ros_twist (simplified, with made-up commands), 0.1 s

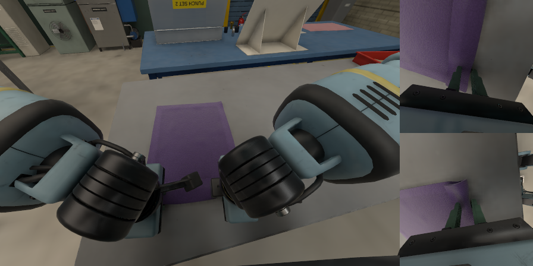R 355 -75 18, 25 0 -97, -97 -1 -25, 24. L 343 85 18, 25 0 -97, -97 1 -25, 22. Base. Head -3 48. Camera 231 -4 379, 67 -3 -74, -5 -100 0

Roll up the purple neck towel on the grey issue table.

right_twist: {linear: {x: -0.004, y: 0.003, z: -0.002}, angular: {x: 0.00, y: 0.00, z: 0.00}}
right_gripper: {position: 0.022}
left_twist: {linear: {x: -0.007, y: -0.001, z: 0.006}, angular: {x: 0.00, y: 0.00, z: 0.00}}
left_gripper: {position: 0.019}
cmd_vel: {linear: {x: 0.000, y: 0.000}, angular: {z: 0.00}}
head: {pan: 0.00, tilt: 0.00}
